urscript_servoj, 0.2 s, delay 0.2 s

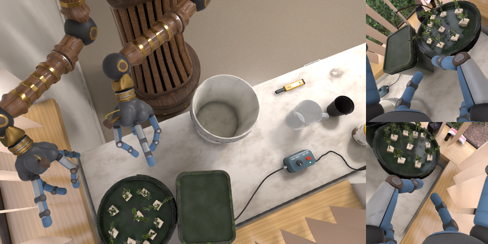R joints 22 13 20 100 36 -84 58, 700 -522 1074, 72 22 -66, 2 -96 -29, 30, tips 0 -25 179, 146 0 158, 0 25 179, -146 0 157. L joints -32 21 -28 86 -36 -72 156, 676 -256 1076, 82 -7 -56, 0 -99 13, 36, tips 0 28 179, 146 0 158, -1 -27 179, -146 0 157. Torso joints 598. Camera 840 -194 1902, -24 12 -96, 38 92 2
servoj([0.3891, 0.2277, 0.3552, 1.7391, 0.6361, -1.4736, 1.0146]) # right
rq_move(216) # right
set_thumb([0.000, -0.025, 0.179]) # right
set_index([0.146, 0.000, 0.158]) # right
set_middle([0.000, 0.025, 0.179]) # right
set_ring([-0.146, 0.000, 0.157]) # right
servoj([-0.5579, 0.3659, -0.4873, 1.5097, -0.6268, -1.2604, 2.7291]) # left
rq_move(208) # left
set_thumb([0.000, 0.028, 0.179]) # left
set_index([0.146, 0.000, 0.158]) # left
set_middle([-0.001, -0.027, 0.179]) # left
set_ring([-0.146, 0.000, 0.157]) # left
set_torso([0.598])

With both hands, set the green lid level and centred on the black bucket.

servoj([0.3888, 0.2254, 0.3554, 1.7470, 0.6368, -1.4780, 1.0179]) # right
rq_move(217) # right
set_thumb([0.000, -0.024, 0.179]) # right
servoj([-0.5577, 0.3634, -0.4874, 1.5149, -0.6277, -1.2629, 2.7275]) # left
rq_move(209) # left
set_index([0.145, 0.000, 0.158]) # left
set_ring([-0.145, 0.000, 0.158]) # left
